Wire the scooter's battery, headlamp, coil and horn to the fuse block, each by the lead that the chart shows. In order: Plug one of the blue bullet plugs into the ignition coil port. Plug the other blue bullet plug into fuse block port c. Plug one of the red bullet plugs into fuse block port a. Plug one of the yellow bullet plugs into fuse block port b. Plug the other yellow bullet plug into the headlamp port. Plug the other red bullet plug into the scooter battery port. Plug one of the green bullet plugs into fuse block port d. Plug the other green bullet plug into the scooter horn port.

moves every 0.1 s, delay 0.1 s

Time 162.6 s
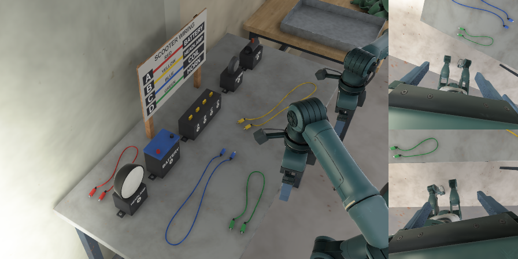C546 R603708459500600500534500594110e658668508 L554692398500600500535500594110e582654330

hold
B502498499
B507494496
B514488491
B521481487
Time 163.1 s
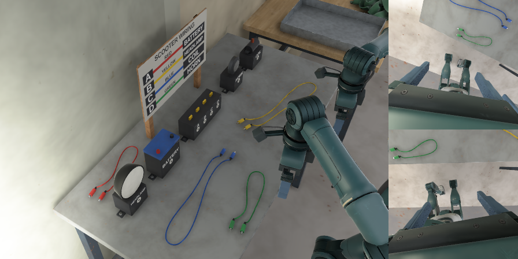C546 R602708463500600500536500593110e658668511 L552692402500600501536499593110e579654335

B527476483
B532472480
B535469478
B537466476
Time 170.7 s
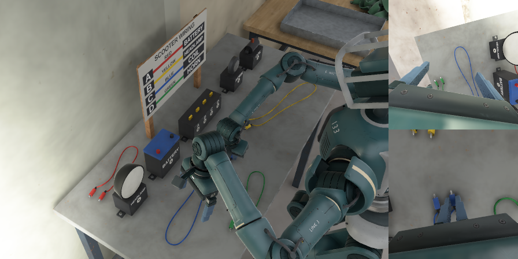C546 R532778486514595527588501452011e578702517 L496728404482598490450500586110e541701350

R500499500
R501492501500499500500
R503482504500498500500
R511473513500494500500
R520469523500490500500
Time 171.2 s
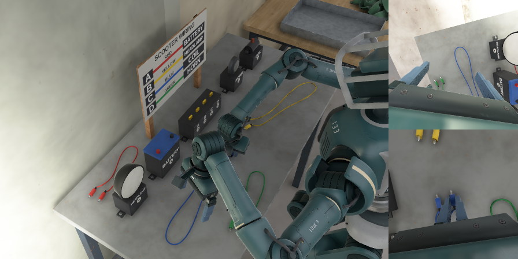C546 R534771488513595528590501456011e580697521 L496728404482598490450500586110e541701350

R527473532500488500500
R532482536500487499500
R534490538500487499500
R535495539500487499500e531485541
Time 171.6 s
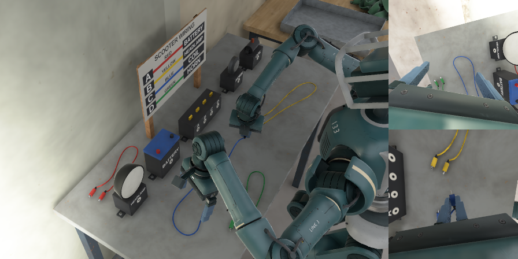C546 R548762503507595530597501475011e591686540 L496728404482598490450500586110e541701350

R535498539500487499500
R535499539500488500500
R535499540501487500500
R534500539501487499500
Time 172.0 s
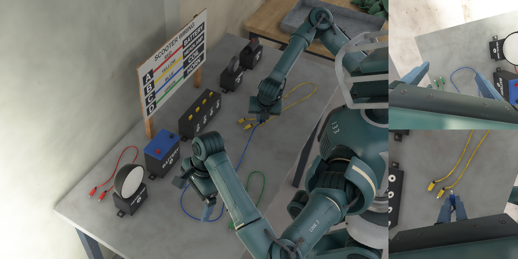C546 R564761519501595530600501495011e608683557 L496728404482598490450500586110e541701350

R535500539500488499500e547499533
R535500539500488499500
R535499540501487500500
R535499540501487500500
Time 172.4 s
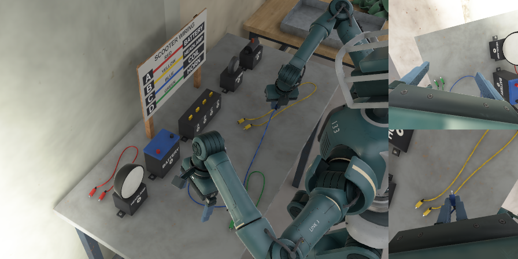C546 R580761536495595530599501515011e632685571 L496728404482598490450500586110e541701349

R534499539501488499500
R534499539501488499500e569522514
R534500539501488499500e572533509
R535500540501488500500e575546502
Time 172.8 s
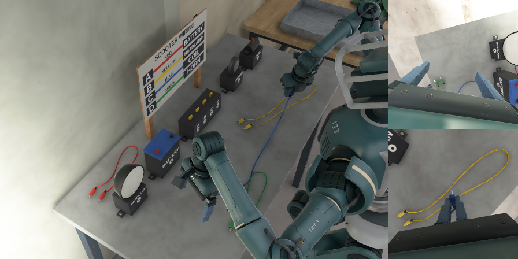C546 R595761553489595528594501534011e663696578 L496728404482598490450500586110e541701350

R534499541501488499500
R532500543501487499500
R526501546501487499500
R519501548500488499500
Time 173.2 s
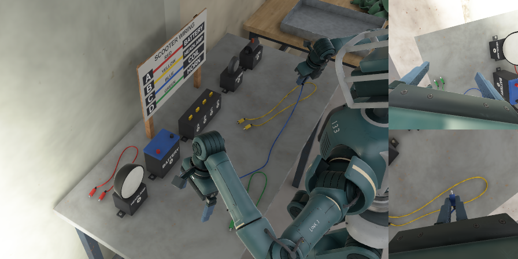C546 R609761571483595526585501552011e691717571 L496728404482598490450500586110e541701349

R502502547500488499500
R483503544501487500500
R465503534501487500500
R453504523501487500500
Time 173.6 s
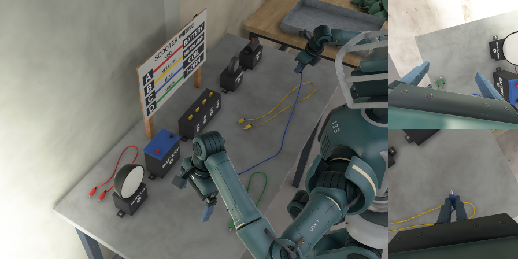C546 R604762589479595522574501568011e690716572 L496728404482598490450500586110e541701349

R449506517501487500500
R449507517500487500500
R452508517500488501500
R457508516500489501500
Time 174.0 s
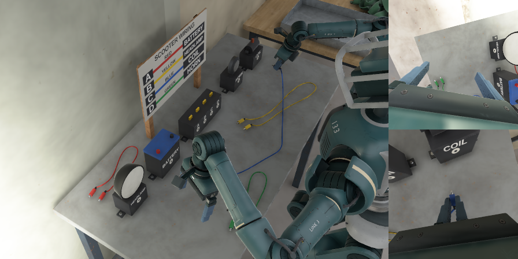C546 R583766598476595518559500580011e670706578 L496728404482598490450500586110e541701350

R468507513500493501500e467492504
R480505508500497501500e481493501
R490502503
hold
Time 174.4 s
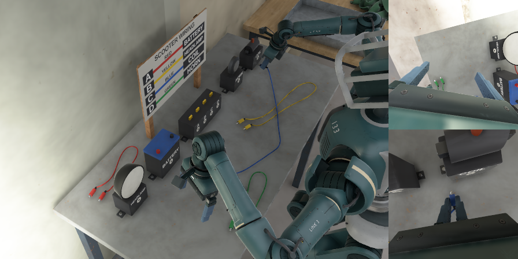C546 R574768602474595516553500585011e661703580 L496728404482598490450500586110e541701350

hold
R504502513
R510503526501501500500
R512504529
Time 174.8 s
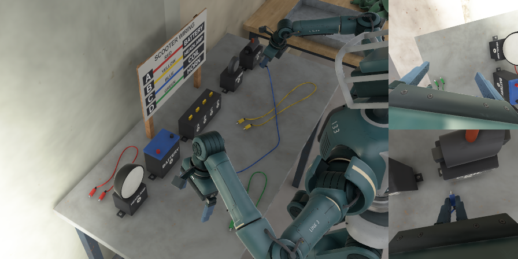C546 R576769607474595517554500584011e662704580 L496728404482598490450500586110e541701350

R510503525
R503501515
R498500507
R495500503
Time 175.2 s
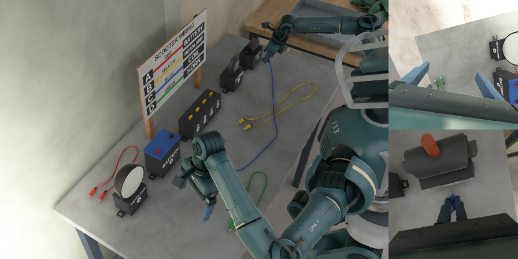C546 R578770615474595517554500584011e662706580 L496728404482598490450500586110e541701350

R494500503
R494500503
R494500503
R494500503
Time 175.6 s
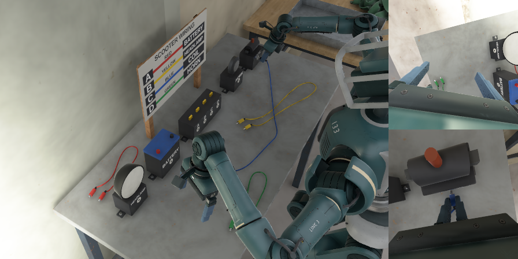C546 R575770616474595517554500584011e658705580 L496728404482598490450500586110e541701350

R494500504
R492500505
R491500506
R490500506
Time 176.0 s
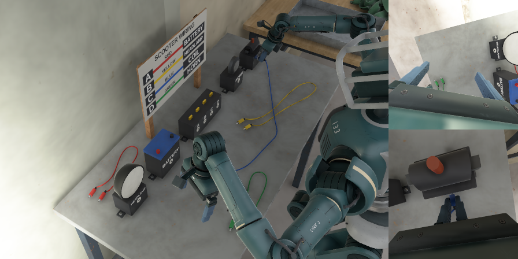C546 R574769617475595516554500584011e656705580 L496728404482598490450500586110e541701350

R490500506
hold
hold
hold
R496501502
